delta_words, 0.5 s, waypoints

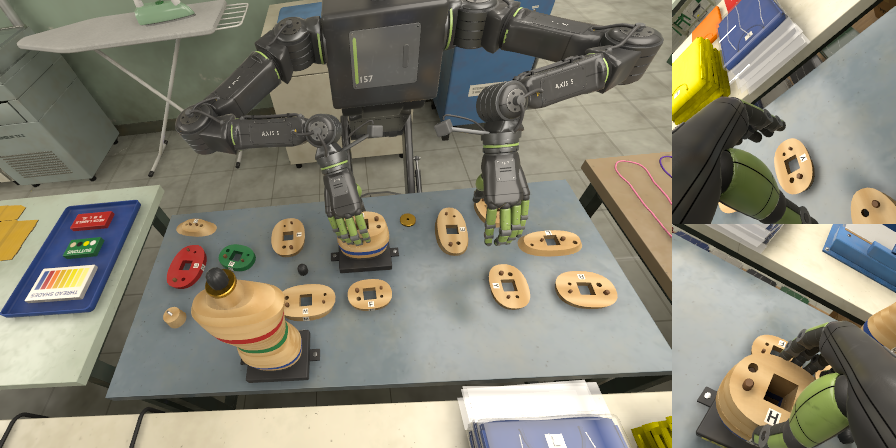R -9 605 471, 25 97 0, 2 -1 -100, 70, tips 16 5 125, 21 89 126, 4 90 125, -12 88 122, -27 86 109. L 238 563 430, 1 100 1, -1 -1 100, 95, tips 15 8 124, 21 -100 126, 4 -102 125, -13 -103 122, -28 -102 103. Base. Camera 738, -9 78 61, 99 11 0

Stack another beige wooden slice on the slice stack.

R up 1 tipaway 0 open 20t499489500i500510500m500511500r500514500l500512496 L right 34 down 31 away 49 cw 24 close 9t500496500i500499499m500505500r500505500l500503502 B500500500
